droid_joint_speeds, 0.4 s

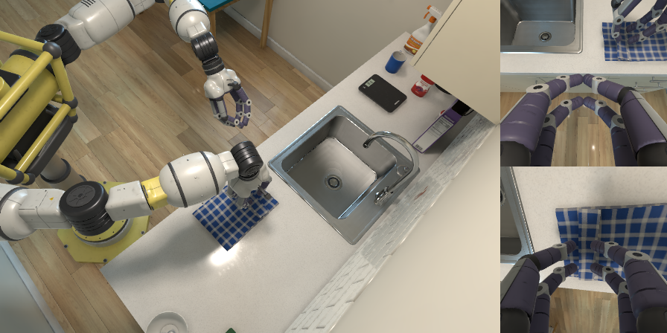R joints 99 -10 -103 34 -71 81 -17, 907 103 965, 8 12 -99, -50 -85 -15, 31, tips 30 -28 235, 29 28 235, -29 28 235, -29 -28 235. L joints 101 66 -94 116 83 -58 113, 768 372 1036, 53 -31 -79, -50 -86 0, 0, tips 30 9 234, 29 -13 234, -29 -11 234, -29 11 234. Torso joints 604. Camera 961 -421 2160, -6 47 -88, 96 28 8

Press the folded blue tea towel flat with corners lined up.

[0.19, 0.46, -0.10, 0.80, 0.10, -0.22, 0.28, 0.85, 0.000, 0.000, 0.000, 0.000, 0.000, 0.000, 0.000, 0.000, 0.000, 0.000, 0.000, 0.000, 0.00, 0.00, 0.00, 0.00, 0.00, 0.00, 0.00, 1.00, 0.000, 0.000, 0.000, 0.000, 0.000, 0.000, 0.000, 0.000, 0.000, 0.000, 0.000, 0.000, 0.000]
